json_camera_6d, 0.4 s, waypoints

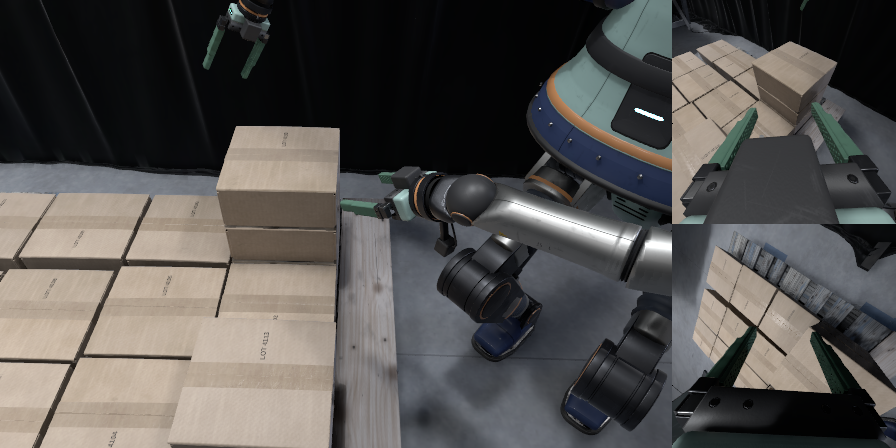R -242 -348 1123, -49 63 60, 80 5 60, 80. L 53 -54 847, -55 -10 83, 73 -54 42, 80. Camera 1159, -1 -72 -69
{"right": {"position": [-0.242, -0.348, 1.123], "rotation": [-0.352, -0.776, 0.524, 0.796, 0.046, 0.603], "gripper": 0.080}, "left": {"position": [0.053, -0.054, 0.847], "rotation": [-0.402, -0.837, -0.370, 0.732, -0.537, 0.419], "gripper": 0.080}}

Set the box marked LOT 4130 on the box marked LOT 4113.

{"right": {"position": [-0.242, -0.279, 1.189], "rotation": [-0.352, -0.776, 0.524, 0.796, 0.046, 0.603], "gripper": 0.080}, "left": {"position": [0.053, 0.014, 0.913], "rotation": [-0.402, -0.838, -0.370, 0.733, -0.536, 0.419], "gripper": 0.080}}
